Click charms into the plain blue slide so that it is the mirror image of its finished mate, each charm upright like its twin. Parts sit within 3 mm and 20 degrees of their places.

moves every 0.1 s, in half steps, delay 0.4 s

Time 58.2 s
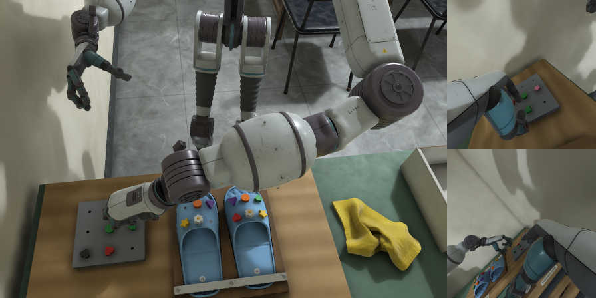C556 R423681421574525438438491422119t521486652i530630654m506630655e438666581 L453701331493600499598507516010t524464633i526420636m509445593e588632373

hold
hold
L494510498
L491518495500502500500
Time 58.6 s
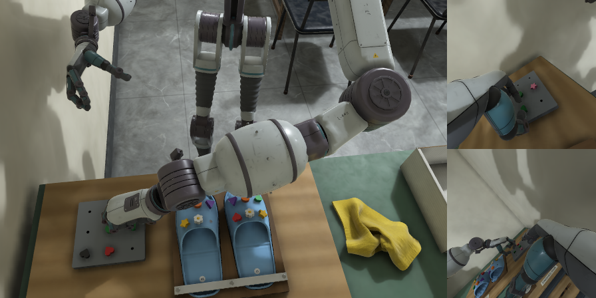C556 R423680421574525438438491422119t521486652i530630654m506630655e438666581 L451706331493600499599507515010t524464633i526420636m509445593e584636374

L490524497
L492520497
L496516499
L498514499
hold
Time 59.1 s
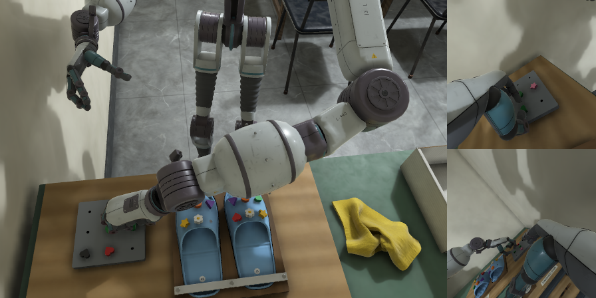C556 R423680421574525438438491422119t521486652i530630654m506630655e438666581 L450708331493600499599507515010t524464633i526420636m509445593e583637375

hold
Li500500499
hold
hold
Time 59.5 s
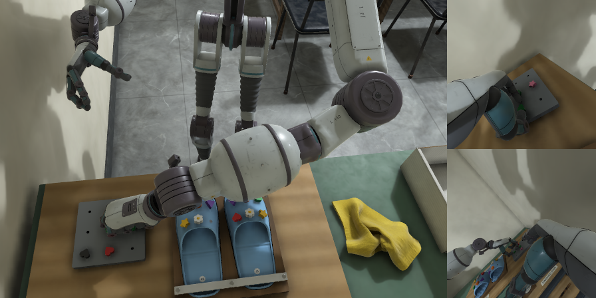C556 R423680421574525438438491422119t521486652i530630654m506630655e438666581 L449712330493600499599507514010t524464633i526420636m509445593e581639375

Lt500498500i501504500
L501500498t500496500
Li501504500
Lt500497500i500504500
